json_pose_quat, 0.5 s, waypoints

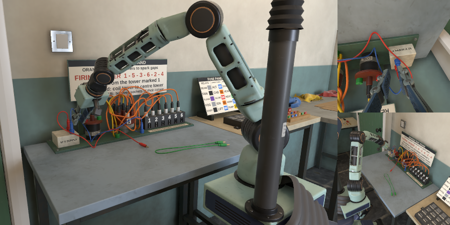R 601 358 120, 70 11 -71, -17 98 -2, 21. Base. Camera -398 655 387, 79 -57 -23, -58 -81 2
{"arm": {"position": [0.601, 0.358, 0.120], "rotation": [0.382, -0.084, 0.920, 0.024], "gripper": 0.021}, "base": [0.000, 0.000, 0.000]}

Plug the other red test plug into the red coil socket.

{"arm": {"position": [0.556, 0.261, 0.109], "rotation": [0.066, -0.158, 0.985, -0.033]}}
